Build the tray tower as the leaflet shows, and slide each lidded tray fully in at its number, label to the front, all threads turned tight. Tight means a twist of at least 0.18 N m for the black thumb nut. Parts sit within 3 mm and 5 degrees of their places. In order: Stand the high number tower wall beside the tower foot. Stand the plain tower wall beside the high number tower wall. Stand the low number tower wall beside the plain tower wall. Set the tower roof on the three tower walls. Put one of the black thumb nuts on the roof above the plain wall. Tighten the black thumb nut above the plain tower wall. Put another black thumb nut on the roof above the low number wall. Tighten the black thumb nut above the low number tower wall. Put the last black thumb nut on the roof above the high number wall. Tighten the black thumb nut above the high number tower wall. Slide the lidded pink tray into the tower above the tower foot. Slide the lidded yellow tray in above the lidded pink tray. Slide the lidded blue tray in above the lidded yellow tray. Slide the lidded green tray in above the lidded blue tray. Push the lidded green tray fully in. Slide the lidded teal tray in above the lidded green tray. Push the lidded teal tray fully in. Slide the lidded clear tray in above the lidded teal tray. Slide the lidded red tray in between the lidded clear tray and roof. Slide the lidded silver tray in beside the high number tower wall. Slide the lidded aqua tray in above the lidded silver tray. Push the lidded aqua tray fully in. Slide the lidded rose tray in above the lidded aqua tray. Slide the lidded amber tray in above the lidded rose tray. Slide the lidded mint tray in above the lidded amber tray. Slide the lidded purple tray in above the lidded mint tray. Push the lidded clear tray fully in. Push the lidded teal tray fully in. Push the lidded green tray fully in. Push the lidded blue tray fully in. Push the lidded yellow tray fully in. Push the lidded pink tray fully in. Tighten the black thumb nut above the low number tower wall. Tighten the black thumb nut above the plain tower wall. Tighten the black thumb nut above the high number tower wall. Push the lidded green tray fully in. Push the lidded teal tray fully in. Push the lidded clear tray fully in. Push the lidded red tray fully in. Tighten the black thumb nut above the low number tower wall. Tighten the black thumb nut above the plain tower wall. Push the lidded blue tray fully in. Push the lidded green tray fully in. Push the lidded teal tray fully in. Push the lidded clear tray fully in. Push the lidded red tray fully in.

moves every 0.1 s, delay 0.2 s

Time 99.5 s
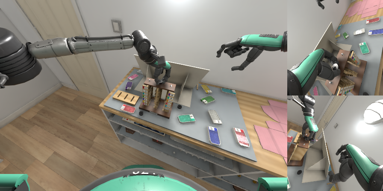C548 R582552343478594526439466572041t515509617i515586618m506544575r490540566l478539559e627533234 L519578347499600500409499459017t516469624i524439625m506435625r490460559l479460554e422527301 E500545

L500499501500554500500i499504499r499499498l500499498
L501499500500554500500
L501499500500546500500
L501500500500538500500e555487496
L500499500500533501500t499493498i499503499m500504499r500499500
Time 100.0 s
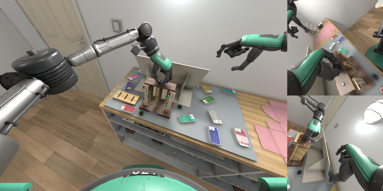C548 R582552343478594526439466572041t515509617i515586618m506544575r490540566l478539559e627533234 L519578347501600500418501557017t515469624i524440625m506435625r490458556l478458551e447537305 E500545

L499497500501521501500t500497500i500501500m500501500
Lt500501500i500499500m500499500r500501500
L499499501501502501500t500501500i500499500r500501500
Lt500502500i500498500m500498500
L499499500t500502500i500498500m500498500
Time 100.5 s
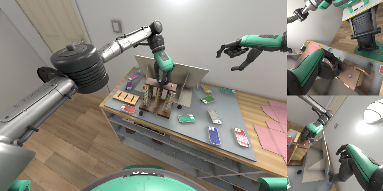C548 R582552343478594526439466572041t515509617i515586618m506544575r490540566l478539559e626533234 L519578347501600500445501584019t515470624i524439625m506434625r490458556l478458551e462533302 E500545

Lt500505500i500494500m500495500r500500501l500500501
Li500493500m500497500r500501502l501502503
Lt500504500r500501506l501502505
Lr500501505l500501503
L500500500500498500500l500500502
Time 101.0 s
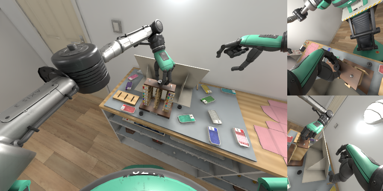C548 R582552343478594526439466572041t515509617i515586618m506544575r490540566l478539559e627533234 L519578347500600500446500584029t515475624i524433625m506429625r490459557l478459552e463533302 E500545

L500500500500487500500r500500502l500500503
L500500500500474500500r500500502l500500503
L499499499500467500500r500500502e446502507
L498500499500461499500r500500502l501500502
L499500499500451499500r500500502e439496497
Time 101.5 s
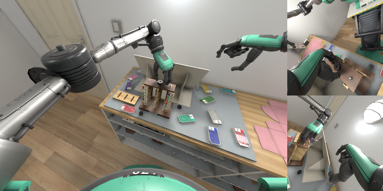C548 R582552343478594526439466572041t515509617i515586618m506544575r490540566l478539559e626533234 L519578347499600500431499572032t515477624i524430625m506429625r490460563l478460557e453534304 E500545

L500500498500446499500r500500502
L501499498500449499500e457476490
L501500498500453499500
L500500499500455499500e486464491
L500500499500457499500
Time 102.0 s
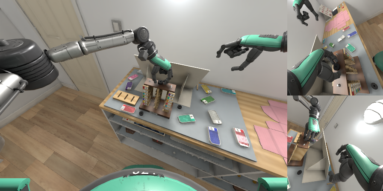C548 R582552343478594526439466572041t515509617i515586618m506544575r490540566l478539559e627533234 L519578347499600500400499495032t515477624i524430625m506429625r490460566l479460559e426529303 E500545

L500499499500458499500t500497500i500503500m500504500
L500501499500458500500t500496500i500505500m500505500e514477497
L501500500500457500500t500496500e515495502
L501500500500453500500t500496500i500505500m501500500
L500498501500447500500t500496500i500505500
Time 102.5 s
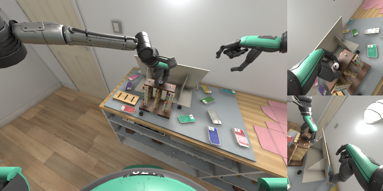C548 R582553343478594526439466572041t515509617i515586618m506544575r490540566l478539559e627533234 L519579347500600500434500425028t515475624i524432625m506432625r490460566l479460559e425512299 E500545

L500498500501456500500i500505500m500498500
L501499499501477501500t500496500i500499500
L500500499500506501500
L499500500499535500500t500499500i499502500m500501500
L498500500499550500500t500497499i499506499m500504499r500500499l500500499e463512498
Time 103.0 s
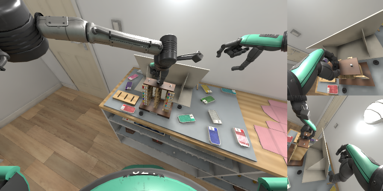C548 R582552343478594526439466572041t515509617i515586618m506544575r490540566l478539559e626533234 L519578346500600500501500400021t515470624i524437626m506431625r490460566l479460559e438511301 E500545

L498500500500551500500t500492497i499508498m500506498r500500497l500500497
L500499500500548499500t500491497
L501499500500546499500r500500497
L501499501500544499500i500502499r500500497l501499498
L501498501500544499500m500505499l501499498e503537506
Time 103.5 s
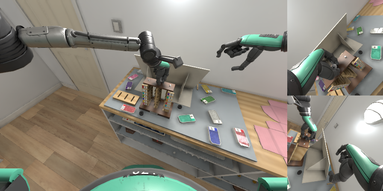C548 R582552343478594526439466572041t515509617i515586618m506544575r490540566l478539559e627533234 L519578346499600500425499434013t517466623i523443624m506433625r490460563l479460557e422520301 E500545

L499499502499547499500t498494498i500501500r500500497l501499498e514542507
L499499501499550500500r500500497l500500498
L500500501500554500500m500506498l500500498
L501499501500556499500i499501500r500499497l500500498
L501499500500549499500l500499498
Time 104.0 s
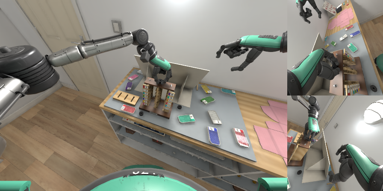C548 R582553343478594526439466572041t515509617i515586618m506544575r490540566l478539559e627533234 L519579347499600500400499505012t517465623i523444624m506433625r490460560l479459554e428535303 E500545

L501499499500540500500e555490498
L500499500501535501500
L499498500501525501500t497494499r499498499
L500499499501512501500
L499499500t497496499
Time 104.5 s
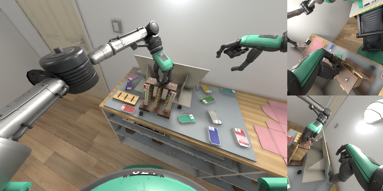C548 R582552343478594526439466572041t515509617i515586618m506544575r490540566l478539559e627533234 L519579347501600499437501578011t517465623i522445624m506433625r490459557l478458551e457535304 E500545

L499499500500500501500t498497499i501500500m500505498
hold
L500499500t498500500i501498501m500503499r500500501l500500501
hold
L500499500t499499500i500499500m500501500
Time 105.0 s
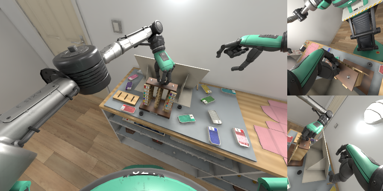C548 R582552343478594526439466572041t515509617i515586618m506544575r490540566l478539559e627533234 L519579347501600500446501584012t516466624i523445624m506433625r490457556l478458551e463534302 E500545

Lt500499500i500501499m500499500r500500499l500500499
Lt500500499i500500499
Lt500501500i500499500m500498500
Lt500503500i500497501m500498500
Lt500504500i500496500m500497500
Lt500509500i500489501m500494500r500501502l501502502
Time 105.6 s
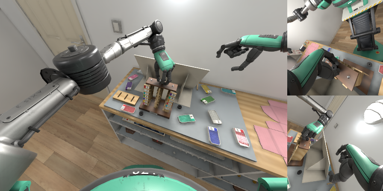C548 R582552343478594526439466572041t515509617i515586618m506544575r490540566l478539559e627533234 L519578347500600500445501584015t516467624i523443624m506431625r490458556l478458551e463534302 E500545

Lt499507500i500488501r500502506l501501503
Li500488501r500500505l501502506
Lt499502501i500495501m500500499r500501503l500501504
L500500500500491500500i500499500m500502499r500500502e481499505
L500500500500478500500t500501500m500504500r500500502l500500502
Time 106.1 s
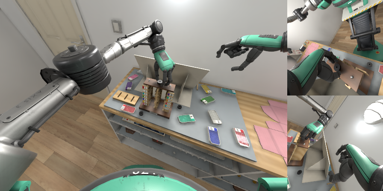C548 R582552343478594526439466572041t515509617i515586618m506544575r490540566l478539559e627533234 L519578347500600500446501584034t515476624i524429625m506425625r490459561l478460555e463534302 E500545

L498500499500469500500r500500502l501501502
L498499499500463500500r500500502l501500502
L499499499500453500500r500500502l501500502e440497499
L500499499501447499500r500500502
L500500498501448499500e453481492
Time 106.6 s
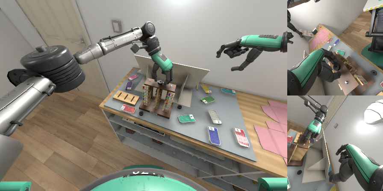C548 R582552343478594526439466572041t515509617i515586618m506544575r490540566l478539559e627533234 L519578347499600500412499547033t515477624i523429625m506429625r490459564l479461559e444535305 E500545

L501499498500451498500e468471491
L500500499500455499500
L500500499500457499500
L500500499500458499500t500499500i500501500m500502500e504464493
L500500499500458500500t500496500i500504500m500505500
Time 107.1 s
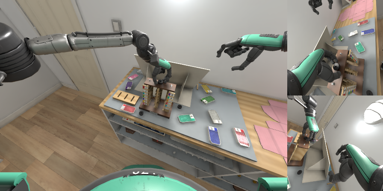C548 R582552343478594526439466572041t515509617i515586618m506544575r490540566l478539559e627533234 L519578347499600500408499460033t515477624i523429625m506429625r490459566l479461560e423523301 E500545

L500499499500457500500e513491501
L501499500500455500500t500496500i500504500m500505500e518505506
L501499501500449500500t500496500i500504500m500501500
L500500500500451500500i500504500
L500500500501470500500t500497500i500504500m500499500
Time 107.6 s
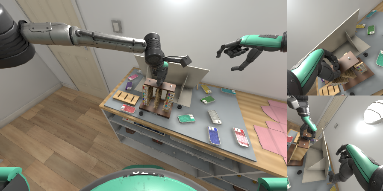C548 R582552343478594526439466572041t515509617i515586618m506544575r490540566l478539559e627533234 L519578347500600499466500406024t515473624i523434625m506434626r490459566l479461560e428514300 E500545

L500500499500497501500t500499500i500499500m500502499
L499500500499527501500t501495499i500501500m500504499r500500499l500500499e480502498
L499500500499546500500t502491497i499504498m500506498r500500497l500500497
L498500500500551499500t501489497i499506498l501500497
L499499500500549499500i499506498m500505498r500500497e474515498
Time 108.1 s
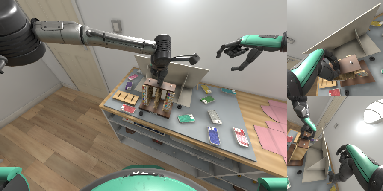C548 R582552343478594526439466572041t515509617i515586618m506544575r490540566l478539559e626533234 L519578347500600499475499403021t515471624i524435625m506435625r490459565l479461559e434513301 E500545

L500499500500546500500r500500497l501499497
L501499500500545499500t499491498m500505499
L502499500500544499500r500500497e498538505
L500498501500546499500r500499497l500500498e510544507
L499499501499549500500
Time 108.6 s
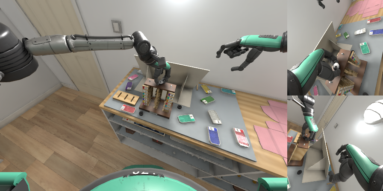C548 R582552343478594526439466572041t515509617i515586618m506544575r490540566l478539559e627533234 L519579347499600500410499457019t516470624i524436625m506435625r490459560l479460555e422522301 E500545

L499499501500553500500t498490497r500499497l500500498
L501499500500556500500
L501499500500551499500
L501499499500542500500r499499499l500499499e554491499
L500500500501536501500
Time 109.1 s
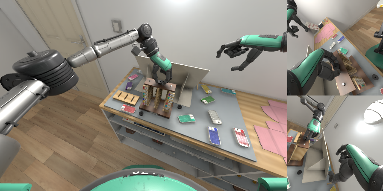C548 R582552343478594526439466572041t515509617i515586618m506544575r490540566l478539559e627533234 L519579347500600500412500548019t516470624i524436625m506435625r490458557l479460552e437538305 E500545

L499498501501529501500t499494499i500503500m500503499r500499500
L499498500500516501500t500499500i500501500m500501500r501500500l500501501
L500498500501505501500t500501500i500499500m500499500r501501500
Lt500501500i500498500m500498500r500501500
Lt500502500i500497500m500498500
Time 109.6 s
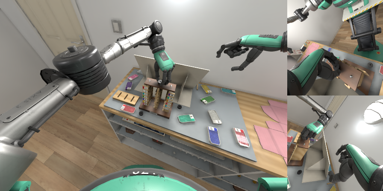C548 R582552343478594526439466572041t515509617i515586618m506544575r490540566l478539559e626533234 L519578347501600499446501584021t516471624i524436625m506435626r491458557l478460552e463534302 E500545

Lt500502500i500497500m500497500
Lt500505500i500496500m500496500r500501502l501500502
Lr500501504l501501504
Ll501500503
Lt499501500i500499500r500500506l500500502
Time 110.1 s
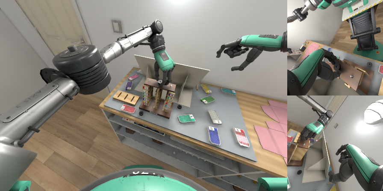C548 R582552343478594526439466572041t515509617i515586618m506544575r490540566l478539559e627533234 L519578347500600500445500584029t516475624i524431625m506430626r490459558l478460553e463534302 E500545

L499500500500495500500i500499500m500500499l500500502
L499500500500482500500r500500504l500501502e463500508
L499500500500471500500l501501502
L499500499500465500500r500500502l500500502
L499500499500456499500
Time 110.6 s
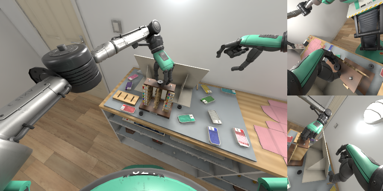C548 R582552343478594526439466572041t515509617i515586618m506544575r490540566l478539559e626533234 L519578347500600500432499573032t515477624i524429625m506429625r490460565l479461557e456534304 E500545

L500500499500448499500e441495496
L500499498500447499500
L500499498500451499500e464472491
L500500499500454499500
L500500499500456499500
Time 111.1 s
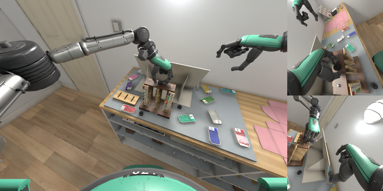C548 R582552343478594526439466572041t515509617i515586618m506544575r490540566l478539559e627533234 L519579347499600500400499496032t515477624i524429625m506429625r490460566l478461559e428532303 E500545

L501500499500458499500t500499500
L500499499500458500500t500495500i500505500m500504500
L500499499500458500500e512491501
L501499500501456500500t500495500i500505500m500504500e518502505
L501500501500450500500t500496500i500505500m500504500
